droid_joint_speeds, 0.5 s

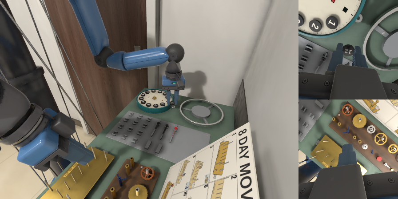R joints 21 -20 140 25 -105 -53, 345 -219 189, 34 31 -89, 67 -74 0, 0. L joints 0 5 99 1 -102 105, 473 213 75, 3 -1 -100, 97 25 2, 24. Torso joints 792. Base. Camera 544 -371 477, -25 79 -56, 96 29 -2

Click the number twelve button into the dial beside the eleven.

[0.00, 0.00, 0.00, 0.00, 0.00, 0.00, 1.00, 0.24, -0.13, 0.15, 0.01, 0.00, 1.33, 1.00, 0.000, 0.000, 0.000, 0.000]
